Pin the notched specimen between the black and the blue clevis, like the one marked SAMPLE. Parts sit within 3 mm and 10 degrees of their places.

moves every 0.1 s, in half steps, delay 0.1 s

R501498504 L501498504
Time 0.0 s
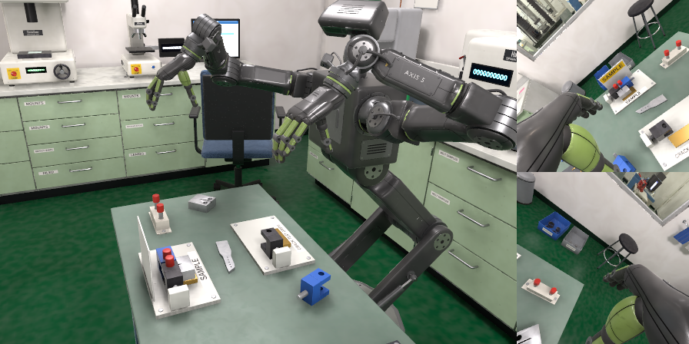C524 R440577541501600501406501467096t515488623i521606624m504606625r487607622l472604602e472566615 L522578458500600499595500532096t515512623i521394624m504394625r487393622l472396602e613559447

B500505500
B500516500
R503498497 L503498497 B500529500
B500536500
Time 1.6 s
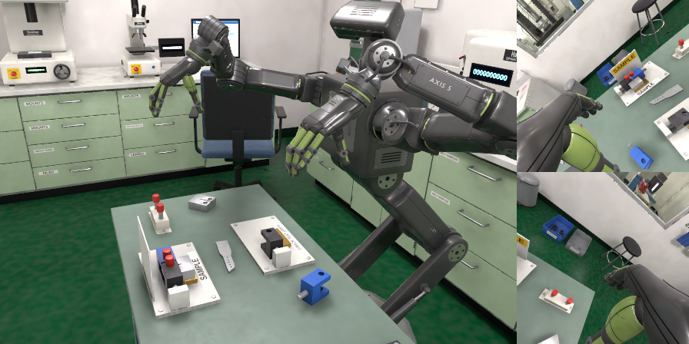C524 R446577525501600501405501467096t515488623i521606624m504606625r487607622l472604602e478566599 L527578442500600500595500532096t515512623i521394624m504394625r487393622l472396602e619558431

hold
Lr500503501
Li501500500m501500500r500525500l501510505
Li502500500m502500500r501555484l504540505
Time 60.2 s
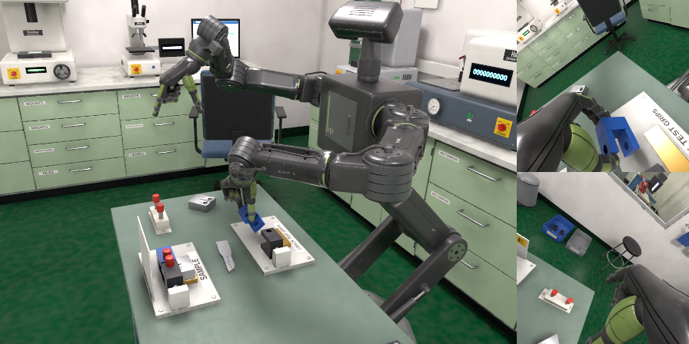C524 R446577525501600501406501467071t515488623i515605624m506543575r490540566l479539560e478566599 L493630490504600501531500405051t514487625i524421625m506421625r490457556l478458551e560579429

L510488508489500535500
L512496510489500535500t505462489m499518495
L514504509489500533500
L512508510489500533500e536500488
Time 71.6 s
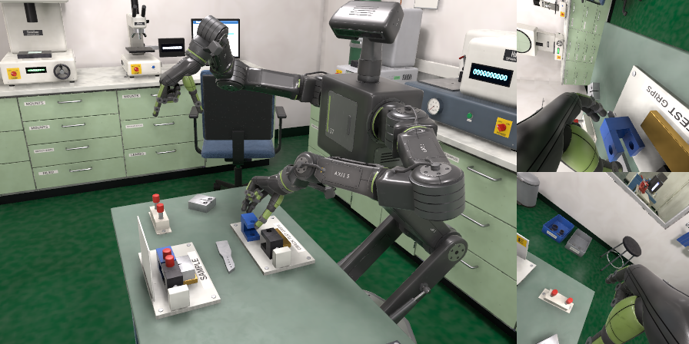C524 R446577525501600501406501467071t515488623i515605624m506543575r490540566l479539560e478566599 L496634492442579482531501405070t515497624i524412625m506412626r490459560l478460555e580583423

L498474500499526488500l500500502
L496486499501534485500l500500502e484488501
L496494501501540484500r500500502e476502503
L498498500500548480500
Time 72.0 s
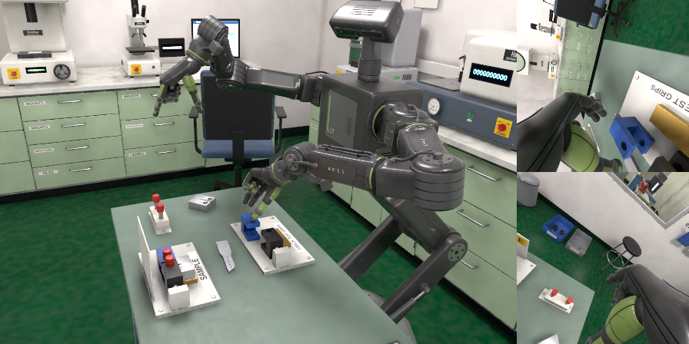C524 R446577525501600501406501467071t515488623i515605624m506543575r490540566l479539560e478566599 L495631492448585495507498400068t515494624i524412625m506412626r490459564l478460558e577580424

L497496503499552478500r500501501l501500501
L495494505499552478500r500501501
L495496505495552478500l501501501
L497496503492554479500
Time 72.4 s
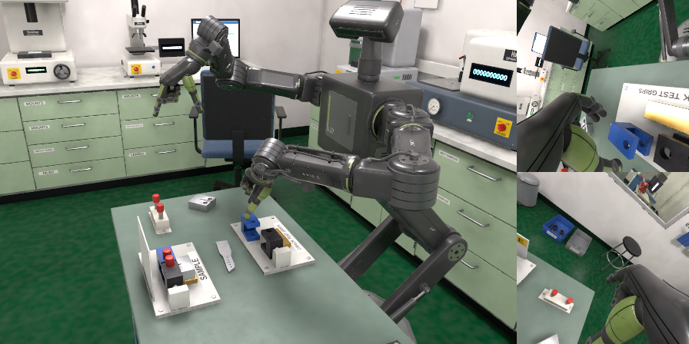C524 R446577525501600501406501467071t515488623i515605624m506543575r490540566l479539560e478566599 L495630493464593511468499405068t515494624i524412625m506412626r490460566l479460559e564581427

L497496503490552480500e419492534
L495496505488552480500
L495498505486552483500
L497498505485552485500
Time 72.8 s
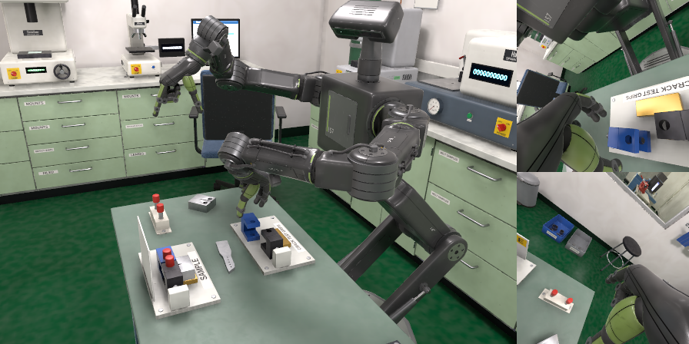C524 R446577525501600501406501467071t515488623i515605624m506543575r490540566l479539560e478566599 L494630493482597514433499425068t515494624i524412625m506412626r490460566l479461559e548580435

L497498505483552485500e430478554
L497498507481550486500
L497496507481548488500
L499498504486538491500e455490546
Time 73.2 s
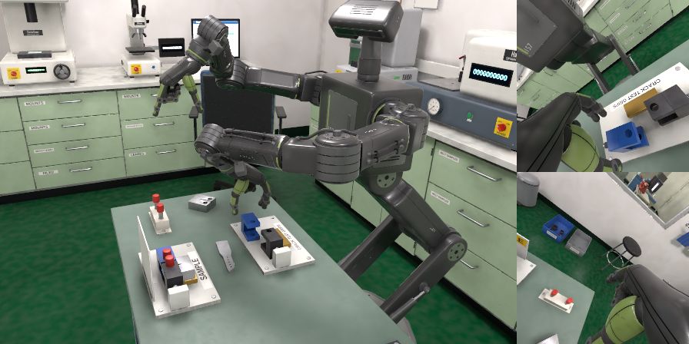C524 R446577525501600501406501467071t515488623i515605624m506543575r490540566l479539560e478566599 L494630494497600505410499456068t515494624i524412625m506412626r490460566l479461559e534576447

L499498504489528494500
L500498502493516497500
hold
hold
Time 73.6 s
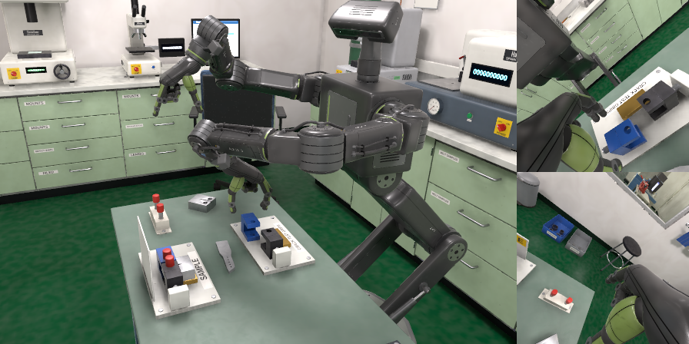C524 R446577526501600501406501467071t515488623i515605624m506543575r490540566l479539560e478566599 L493630494500600500405500469068t515494624i524412625m506412626r490460566l479461559e530575451

L502498502
hold
hold
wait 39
L502514500t500494500i500505500m500505500
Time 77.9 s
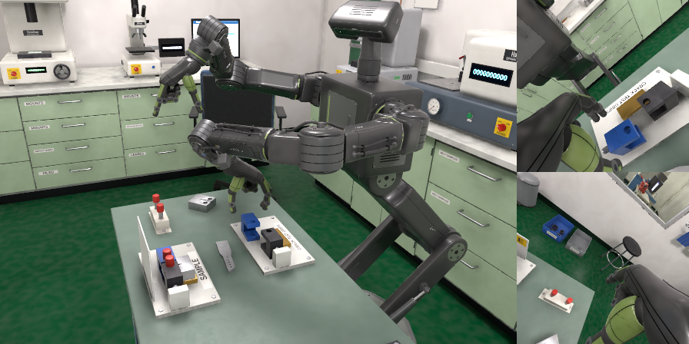C524 R446577526501600501406501467071t515488623i515605624m506543575r490540566l479539560e478566599 L493630494500600500405500469068t515494624i524412625m506412626r490460566l479461559e530575451

L502532498
L502536498t500494500i500505500m500505500
L502530500t500495500i500505500m500505500
L502516502t500495500i500505500m500505500
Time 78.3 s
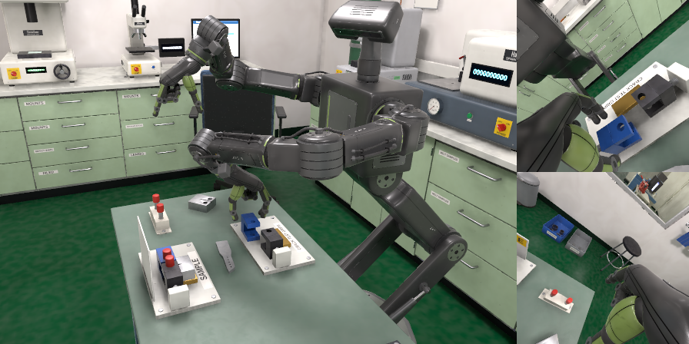C524 R446577525501600501406501467071t515488623i515605624m506543575r490540566l479539560e478566599 L493638494500600500405500469055t516488624i524418625m506418626r490460566l479461559e530579451

L502504502i500505500m500505499
Lt499496500i500505500m500506499
Lt499496500i500505500m500505500
Li500505500m500504500
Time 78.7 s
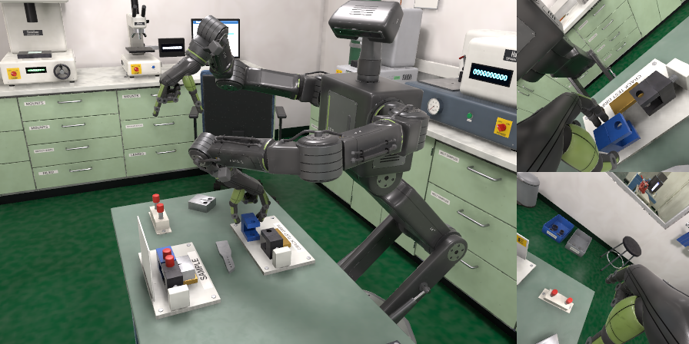C524 R446577526501600501406501467071t515488623i515605624m506543575r490540566l479539560e478566599 L493638494500600500405500469043t515483624i524425625m506425625r490460566l479461559e530579451

Lt500496500i500505500m500504500
Lt500496500i500505500m500505500
Li500505500
Lt500496500i501500500m500504500
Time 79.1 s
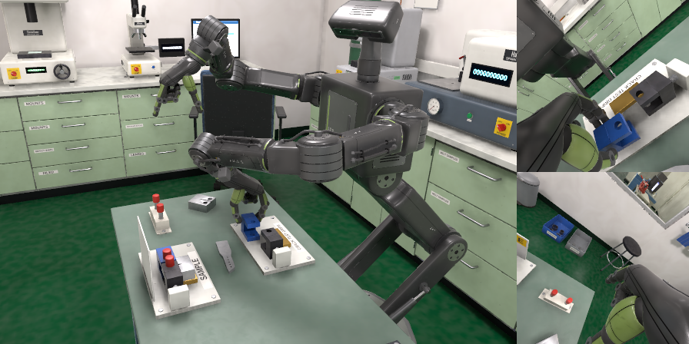C524 R446577526501600501406501467071t515488623i515605624m506543575r490540566l479539560e478566599 L494638494500600500405500469034t515479624i524430626m506429625r490460566l479461559e530579451

Lt500496500i500499500m500499500
Lt500496500
Lt500493499i499505499m500504499
Lt502481494i499512497m500512496r500500497l500500498
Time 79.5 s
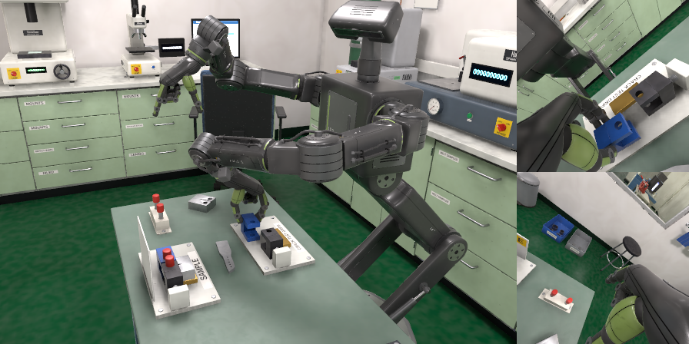C524 R446577525501600501406501467071t515488623i515605624m506543575r490540566l479539560e478566599 L493638494500600500405500469031t515475624i524430625m506430625r490460566l479461559e530579451

Lt503469489i498518495m500517494
Lt503468488i498518495m499517494r500500497l501500497
Lt503467488i498518495m499517494r500500497l501499497
Lt503467487r500500497
Lr500500497l500500498
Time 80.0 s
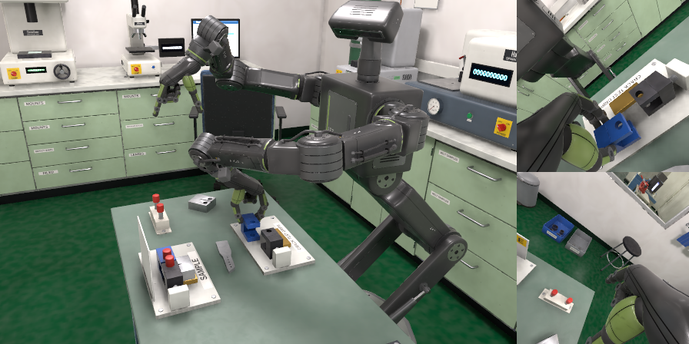C524 R446577525501600501406501467071t515488623i515605624m506543575r490540566l479539560e478566599 L493638494500600500405500469028t516475624i524432625m506432625r490460562l479461556e530579451

Lr500500497l500500498
hold
Lr500499497l500499498
hold
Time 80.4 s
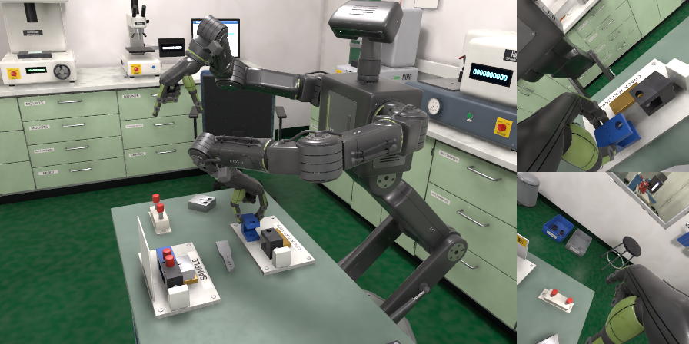C524 R446577525501600501406501467071t515488623i515605624m506543575r490540566l479539560e478566599 L493638494500600500405500469028t516475624i524432625m506432625r491460558l479460553e530579451

hold
L504486501500498500500r499499499l500499499e500490500
L504474501e500484500
L511470494500496500500e510482490
L524472487500494500500r500498499l500499499
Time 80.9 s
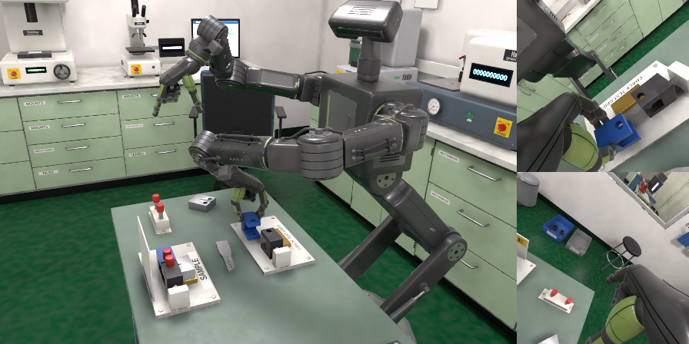C524 R446577525501600501405501467071t515488623i515605624m506543575r490540566l479539560e478566599 L494636493500600500405500468028t515474624i524432625m506432625r490459557l478459552e531577450

L523484485500492500500
L518506490498492500500
L511512496
hold
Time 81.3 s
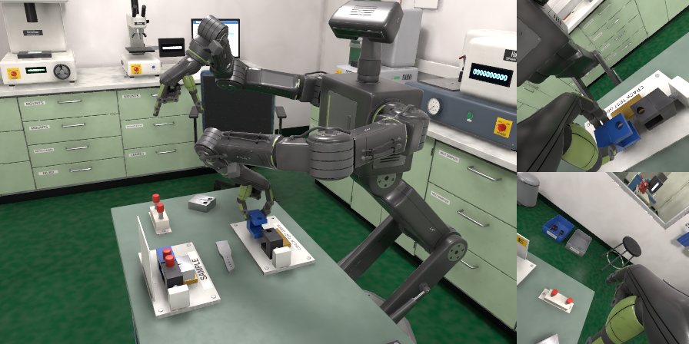C524 R446577525501600501406501467071t515488623i515605624m506543575r490540566l479539560e478566599 L498635490500600500407500462028t515474624i524432625m506432625r490457556l478458551e535577446

hold
hold
hold
hold
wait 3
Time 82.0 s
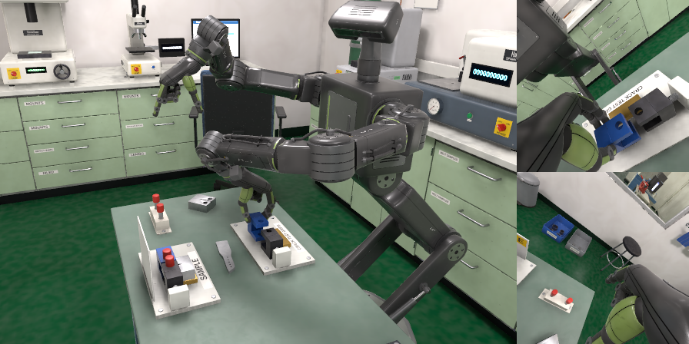C524 R446577525501600501406501467071t515488623i515605624m506543575r490540566l479539560e478566599 L498636490500600500407500462028t515474624i524432625m506432625r490457556l478458551e535577446

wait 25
L510498498
L517504494
L515506495
L508504500
L502502502
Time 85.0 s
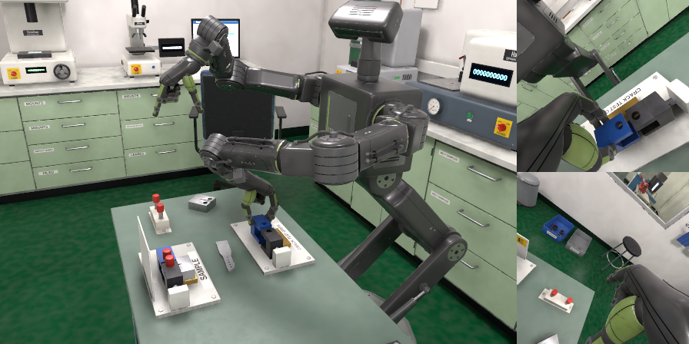C524 R446577525501600501406501467071t515488623i515605624m506543575r490540566l479539560e478566599 L501637489500600500407500462028t515474624i524432625m506432625r490457556l478458551e536578444

L500502502
hold
hold
hold
hold
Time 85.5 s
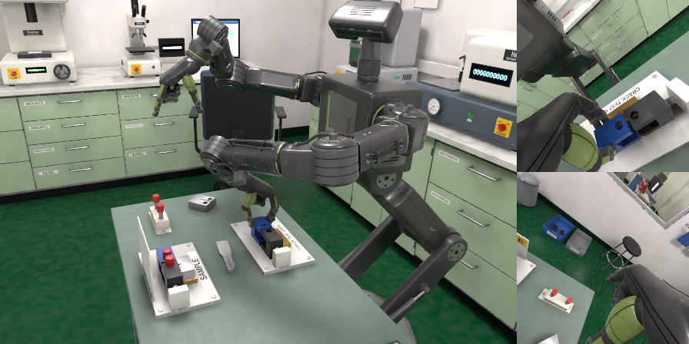C524 R446577525501600501406501467071t515488623i515605624m506543575r490540566l479539560e478566599 L500638489500600500407500462028t515474624i524432625m506432625r490457556l478458551e536578444

hold
hold
hold
hold
hold
hold
Lm499517492
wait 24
Lt502467487m500517493
hold
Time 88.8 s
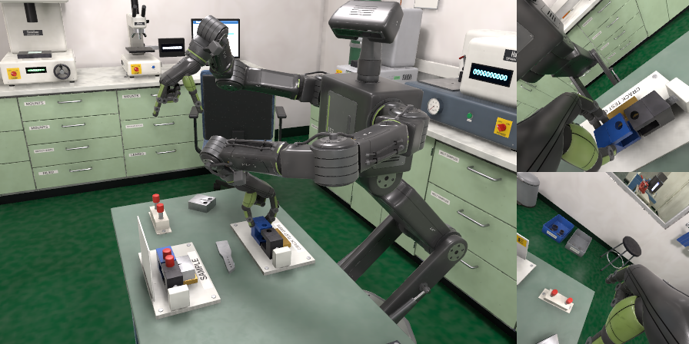C524 R446577525501600501406501467071t515488623i515605624m506543575r490540566l479539560e478566599 L500638489500600499407500462028t515475624i524432625m506432625r490457556l478458551e536578444

hold
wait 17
L502498502t502478493i498512497m500511496
Lt500495499i500503499m500503499
Lt500501500i500498500m500499500
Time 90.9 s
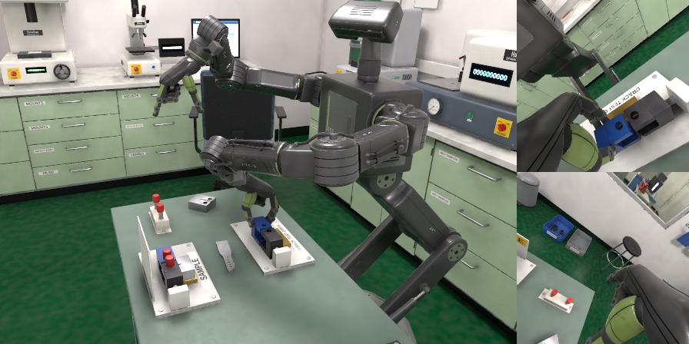C524 R446577525501600501406501467071t515488623i515605624m506543575r490540566l479539560e478566599 L501638489500600499407500462029t515476624i524432625m507432625r490457556l478458551e536578444

Lt500503500i500496500m500496500
Lt500507500i500493500m500493500r500500501l500500501
L500494502t500519500i500482500m500480500r500502504l500502504
L500478502t500524500i500478500m500477500r500501503l501503504
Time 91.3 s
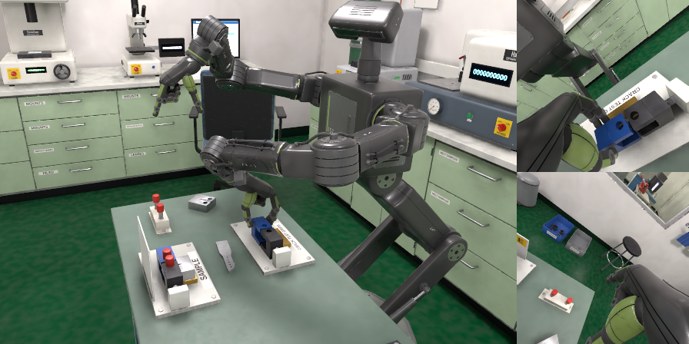C524 R446577525501600501406501467071t515488623i515605624m506543575r490540566l479539560e478566599 L501638489500600499407500462047t515484624i524423626m507422625r490458557l478458552e536578444

L501462504500498500500t500517500m500483500r500502506l500501503
L494466509500482500500r500500504l500500502
L487480515500464500500r500500504l500500502e503492497
L480490523500450500500r500500502e507496494
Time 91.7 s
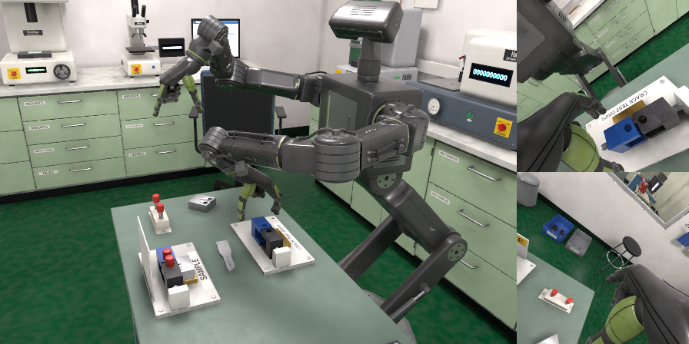C524 R446577526501600501406501467071t515488623i515605624m506543575r490540566l479539560e478566599 L499632491500600500413500450080t515501624i524406625m507406625r490459563l478460556e537576444

L477492527500442500500r500500502l500500502e510498492
L475494528500438502500r500500502e512500489
L475492528500438502500r500500502l500500502e512496489
L475492528500438502500r500501501l501500501e512496489
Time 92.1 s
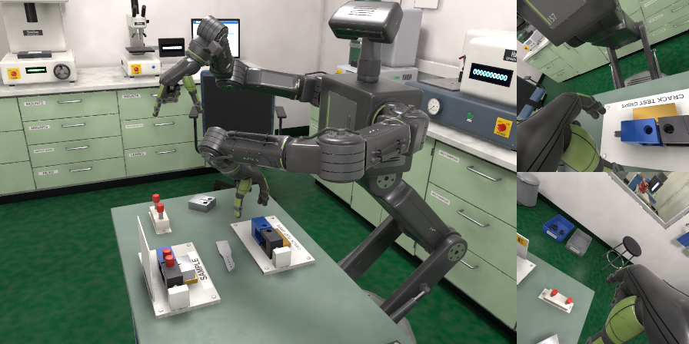C524 R446577525501600501406501467071t515488623i515605624m506543575r490540566l479539560e478566599 L493631497500600500444500417081t515501624i524406625m507406625r490459565l478460558e539575442

L475494528500438500500r500501501e514496489
L475494528500436500500l501501501e516490488
L475494528500436502500
L476492530500438502500
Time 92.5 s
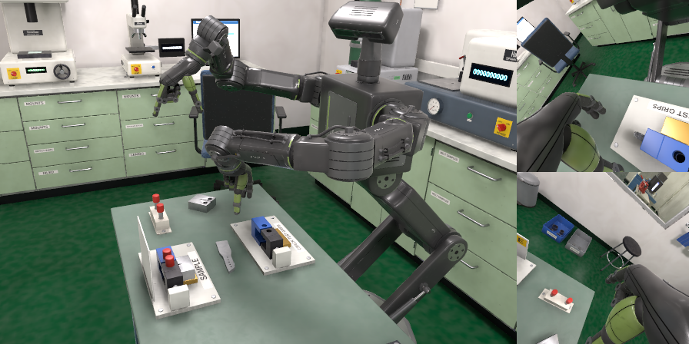C524 R446577525501600501406501467071t515488623i515605624m506543575r490540566l479539560e478566599 L487630503500600500489500401081t515501624i524406625m507406625r490460566l479461559e543573439

L475494528500438502500
L475496528500438502500e508472498
L476496530500438500500
L474496530500436500500
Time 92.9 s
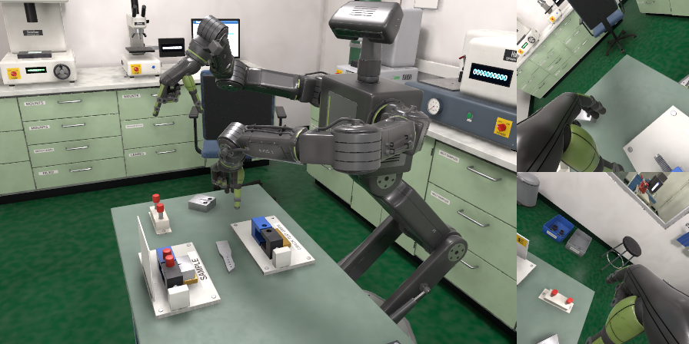C524 R446577525501600501406501467071t515488623i515605624m506543575r490540566l479539560e478566599 L481629509500600500535500406081t515501624i524406625m507406625r490460566l479461559e544567439

L474498530500436502500
L475496528500440502500e483432536
L477496527500442500500e478422550
L479498527500442500500e475436554
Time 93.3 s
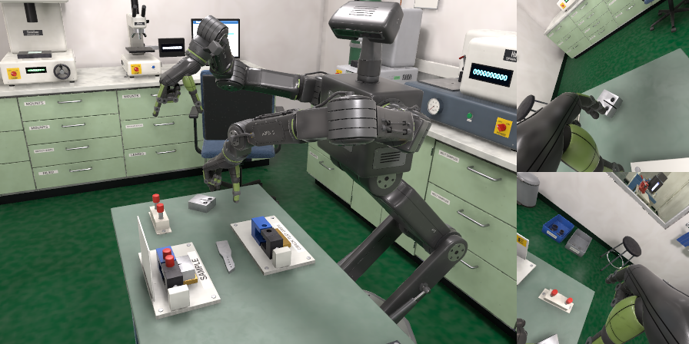C524 R446577525501600501406501467071t515488623i515605624m506543575r490540566l479539560e478566599 L476629515500600500573500431081t515501624i524406625m507406625r490460566l479461559e541553447

L479500527500444500500e472470543
L479502525500442500500e468492540
L477502525500438502500
L475506528500436502500
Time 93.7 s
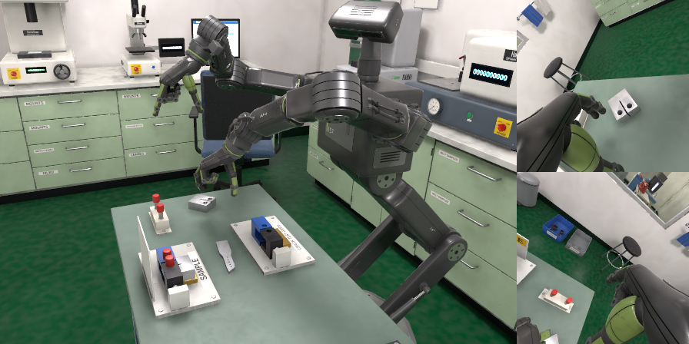C524 R446577525501600501406501467071t515488623i515605624m506543575r490540566l479539560e478566599 L471630520501600500595499469081t515501624i524406625m507406625r490460566l479461559e534549456

L475506528500436502500
L475510528500436502500e453520559
L477512527500436502500e453530559
L477512527500436500500
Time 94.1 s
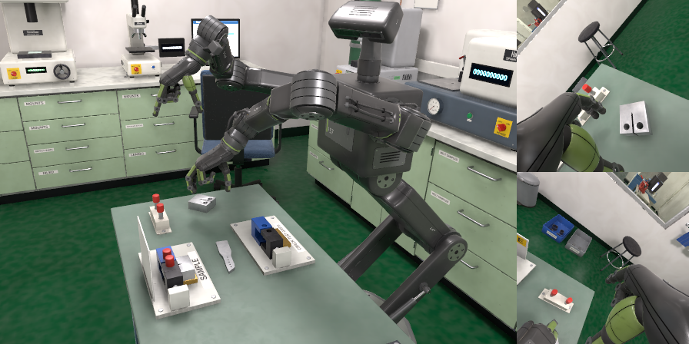C524 R446577526501600501406501467071t515488623i515605624m506543575r490540566l479539560e478566599 L465633526500600500599500516081t515501624i524406625m507406625r490460566l479461559e524553469

L477512525500438500500
L477512525500438502500
L479512527500438502500e466550569
L479512525498440500500e468572562
